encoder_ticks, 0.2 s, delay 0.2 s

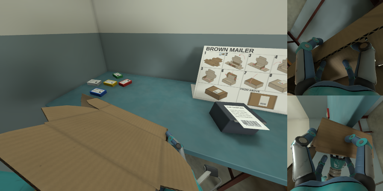R joints 50 20 -118 101 -56 -66 -16, 298 44 816, 63 75 -19, -63 36 -68, 102, tips 0 -65 123, 40 0 123, 0 51 123, -40 0 123. L joints 3 34 -71 104 -61 -68 12, 332 187 760, 94 2 -35, -3 100 -2, 80, tips 0 46 124, 47 0 123, 0 -47 123, -38 0 121. Torso joints 505. Base. Head 21 35. Camera 155 31 1117, 77 29 -56, 35 -94 0
2616,2272,703,3196,1405,1292,1867,102,0,-65,123,40,0,123,0,51,123,-40,0,123,2078,2433,1235,3231,1349,1276,2188,80,0,46,124,47,0,123,0,-47,123,-38,0,121,505,0,0,2048,2283,2441

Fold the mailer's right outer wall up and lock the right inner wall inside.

2607,2263,702,3175,1394,1293,1875,104,0,-64,124,40,0,122,0,52,123,-40,0,123,2095,2434,1248,3222,1391,1294,2174,78,0,46,123,47,0,123,0,-47,123,-36,0,125,505,0,0,2048,2283,2442
